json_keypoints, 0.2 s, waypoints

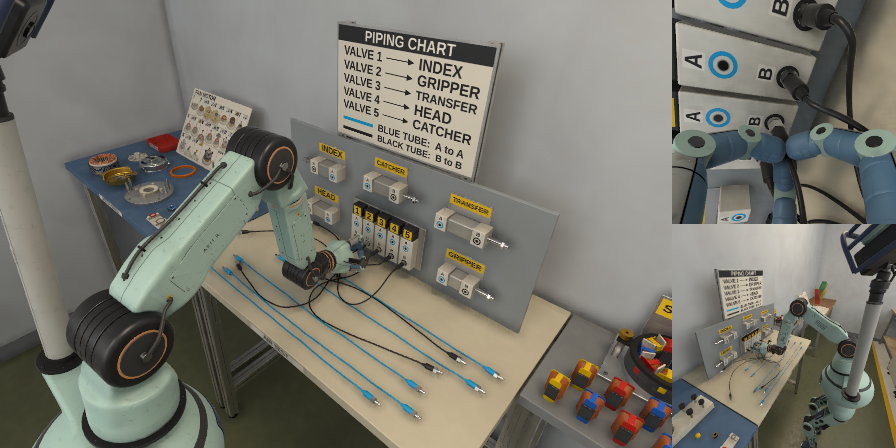R 639 70 67, 96 7 -27, -28 25 -93, 4, tips 0 -8 130, 9 5 132, -9 6 133. Base. Camera -125 -561 799, 61 58 -55, 69 -72 0
{"arm": {"points": [524.0, 61.5, 100.2, 642.4, 67.0, 78.3, 635.7, 72.9, 56.4], "thumb": [0.0, -7.7, 130.4], "index": [8.9, 5.4, 131.8], "middle": [-9.4, 6.4, 132.6]}, "base": [0.0, 0.0, 0.000]}

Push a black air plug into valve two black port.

{"arm": {"points": [530.3, 61.7, 98.5, 648.2, 67.3, 74.8, 642.6, 72.2, 56.3], "thumb": [0.0, -5.2, 130.4], "index": [3.9, 2.4, 128.7], "middle": [-1.8, 0.9, 128.7]}, "base": [0.1, 0.0, 0.000]}
